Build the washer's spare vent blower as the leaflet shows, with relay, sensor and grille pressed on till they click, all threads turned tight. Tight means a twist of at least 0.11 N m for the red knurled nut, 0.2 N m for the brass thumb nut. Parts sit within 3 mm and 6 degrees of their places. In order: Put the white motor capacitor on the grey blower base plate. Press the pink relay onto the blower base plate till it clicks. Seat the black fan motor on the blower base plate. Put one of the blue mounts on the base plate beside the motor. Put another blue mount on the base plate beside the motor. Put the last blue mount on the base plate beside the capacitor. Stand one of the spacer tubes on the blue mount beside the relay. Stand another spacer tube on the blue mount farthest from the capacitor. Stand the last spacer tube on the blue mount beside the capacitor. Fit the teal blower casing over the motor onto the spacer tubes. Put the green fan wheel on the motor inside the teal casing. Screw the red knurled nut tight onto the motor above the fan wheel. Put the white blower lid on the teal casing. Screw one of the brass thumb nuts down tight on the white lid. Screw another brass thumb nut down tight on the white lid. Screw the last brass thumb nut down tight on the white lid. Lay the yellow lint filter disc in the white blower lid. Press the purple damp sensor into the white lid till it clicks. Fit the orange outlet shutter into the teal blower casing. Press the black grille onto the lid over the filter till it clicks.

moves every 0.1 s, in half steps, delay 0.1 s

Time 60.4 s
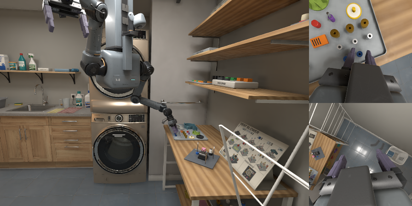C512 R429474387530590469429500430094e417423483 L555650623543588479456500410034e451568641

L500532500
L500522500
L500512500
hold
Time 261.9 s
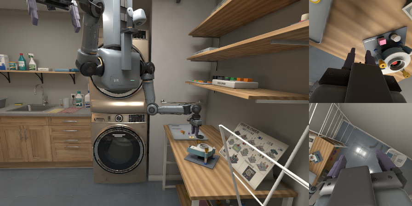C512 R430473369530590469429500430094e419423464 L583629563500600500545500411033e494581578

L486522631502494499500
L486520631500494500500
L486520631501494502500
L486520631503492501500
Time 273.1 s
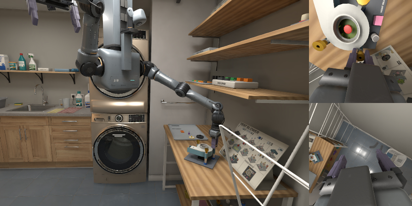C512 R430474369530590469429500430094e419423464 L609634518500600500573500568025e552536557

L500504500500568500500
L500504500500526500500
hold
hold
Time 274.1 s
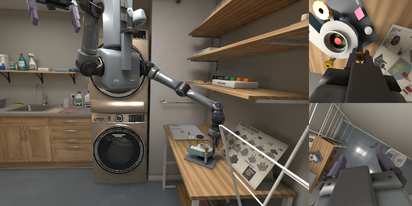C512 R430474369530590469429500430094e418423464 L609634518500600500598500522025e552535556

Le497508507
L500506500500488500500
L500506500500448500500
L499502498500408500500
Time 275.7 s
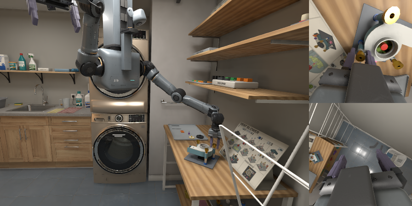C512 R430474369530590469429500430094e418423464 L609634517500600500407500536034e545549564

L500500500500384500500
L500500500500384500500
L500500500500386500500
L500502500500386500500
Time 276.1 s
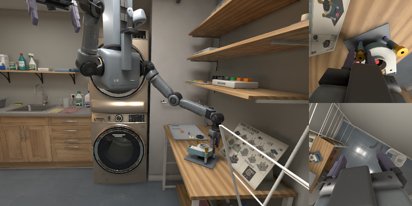C512 R430474369530590469429500430094e418423464 L609634517500600500413500451034e539556563

L502500499500386500500
L499500498502388499500
L499500498502386499500
L500502500500386500500
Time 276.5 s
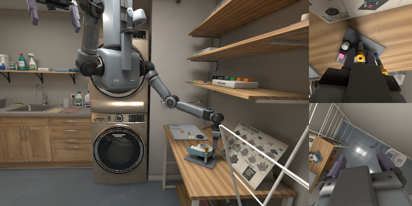C512 R430474369530590469429500430094e419423464 L609635517500600500481500402034e533560561

L500500500500386500500
L502498499502386499500
L500500500502388499500
L501500502500388500500
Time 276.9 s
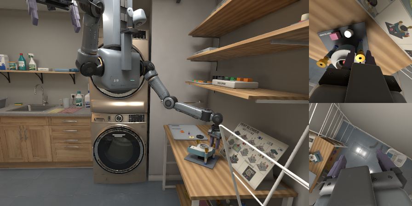C512 R430474369530590469429500430094e419423464 L609635517499600500563500423034e530561556

L500500500500386500500
L502498499502386499500
L500500500502386499500
L500500500500386500500
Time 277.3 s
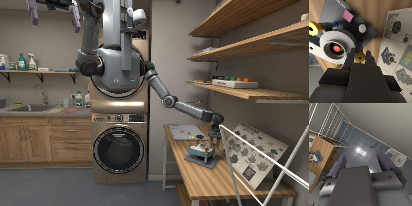C512 R430474369530590469429500430094e419423464 L609635517500600499600500498034e530558550

L500500500500386500500e516470473
L500500500501386502500
L501500502501386502500
L502498499502386499500
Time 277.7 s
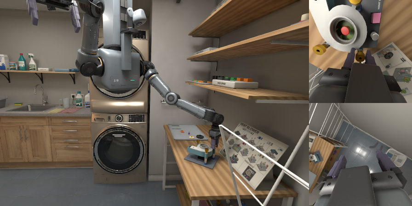C512 R430474369530590469429500430094e419423464 L609635517500600499566501576034e534551544

L500500500502388499500e516472487
L498500501500394500500
L500500500500434500500
L499500498500478500500
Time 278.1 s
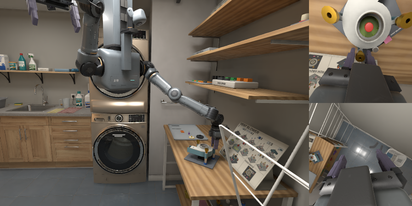C512 R430474369530590469429500430094e418423464 L609635518500600500487500599034e537544541

L498500501
hold
L502500499500500500466
hold
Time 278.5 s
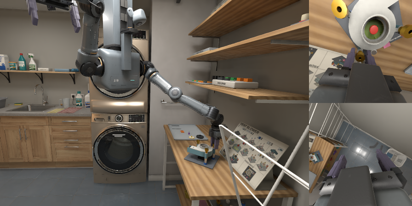C512 R430474369530590469429500430094e418423464 L609635517500600500477500597034e538543540

L501500502500502500500
L501500502500504500500
L500500500500512500500
L500500500500550500500
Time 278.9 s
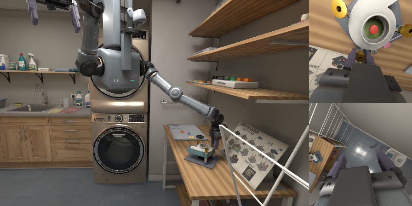C512 R430474369530590469429500430094e418423464 L609635517500600500479500598025e538543541

L500500500500592500500
L500500500500610500500e480532513
L500500500500614500500
L500500500500612500500
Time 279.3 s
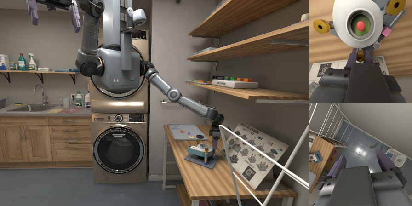C512 R430473369530590469429500430094e419423464 L609635517500600499535500594025e535547542

L500500500500612500500
L501500502500614500500
L501500502500614500500e483536533
L501500502500614500500
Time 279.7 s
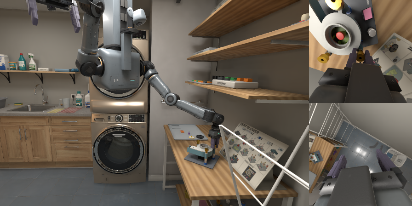C512 R430474369530590469429500430094e419423464 L609635517500600500594501534025e532554547

L501500502500608500500
L501500502500582500500
L501500502500554500500
L501500502500540500500
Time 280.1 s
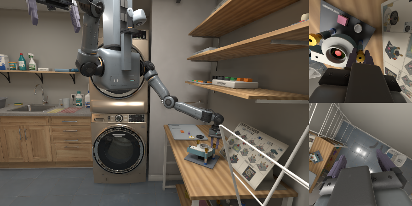C512 R430473369530590469429500430094e418423464 L609635517499600500592500460025e530559553

L501500502500536500500
L501500502500536500500
L501500502500542500500
L501500502500568500500
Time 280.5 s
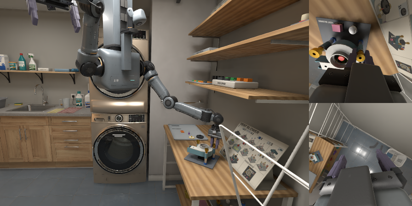C512 R430474369530590469429500430094e418423464 L609635517499600500576500435025e530561555

L503500501499598498500
L503500501499612498500
L503500501500612500500
L503500501500612500500
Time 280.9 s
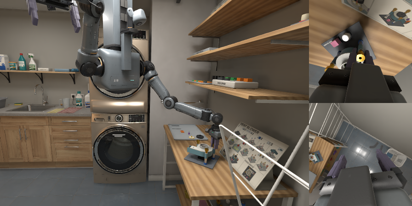C512 R430474369530590469429500430094e418423464 L609635517499600500519500402025e531561558

L503500501499610498500
L502500499499582498500
L502500499500554500500
L502500499500540500500e516486506
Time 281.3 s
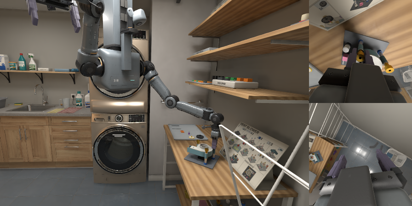C512 R430474369530590469429500430094e418423464 L609635517500600500447500415025e534560561

L502500499500536500500
L502500499500538500500
L502500499500544500500
L502500499500568500500
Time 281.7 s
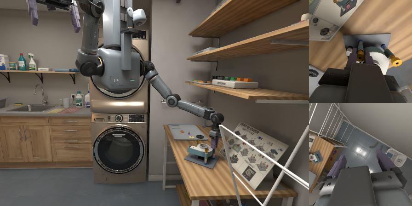C512 R430474369530590469429500430094e419423464 L609635518500600500421500439025e537557563

L502500499500592500500
L502500499500578500500
L502500499500552500500
L502500499500540500500
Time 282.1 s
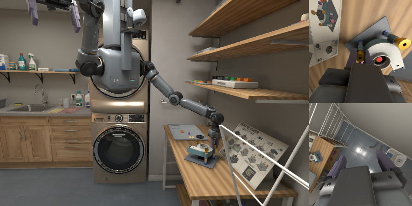C512 R430474369530590469429500430094e419423464 L609635518500600500401500486025e541553564

L502500499500538500500
L502500499500536500500
L502500499500536500500
L500500500500538500500
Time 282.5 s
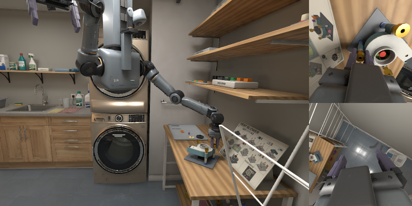C512 R430474369530590469429500430094e419423464 L609635518500600500402500519025e544550564

L499500498500538500500
L499500498500536500500
L499500498500536500500
L500500500500538500500
